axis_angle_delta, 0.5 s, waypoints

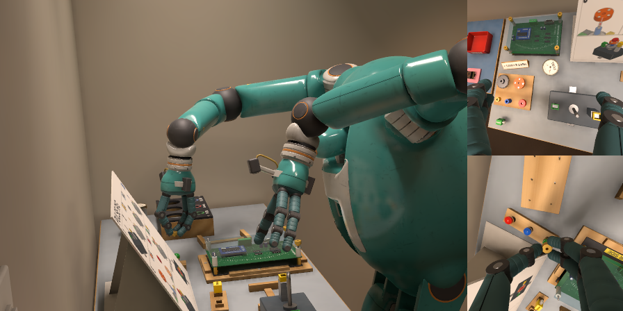R 511 -94 96, 17 4 -98, -87 -46 -17, 6, tips 0 -12 145, 12 11 146, -12 11 146. L 377 424 202, 43 23 -87, 5 -97 -23, 126, tips 0 84 140, 12 -83 141, -12 -83 141. Base. Camera 611 1691 600, -14 -97 -18, -99 15 -7

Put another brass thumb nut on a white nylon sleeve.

right position: -6.7 10.0 0.0; rotation: -0.14 0.17 0.98 45.0; gripper: 0.0; thumb: 0.0 0.5 -0.2; index: 0.0 -0.5 -0.2; middle: 0.0 -0.4 -0.2
left position: 0.0 0.0 0.0; thumb: 0.0 0.0 0.0; index: 0.0 0.1 -0.1; middle: 0.0 0.0 0.0
base: 0.0 0.0 0.0
